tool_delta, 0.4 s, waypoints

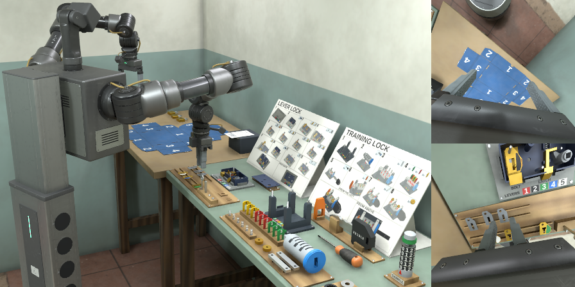R -57 748 2013, 0 100 0, 42 0 -91, 28. L -380 520 2410, 0 100 0, -77 0 64, 110. Base. Camera 1609, 0 31 95, 100 0 0

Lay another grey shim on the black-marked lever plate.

R500500536 L500500500 B500500500
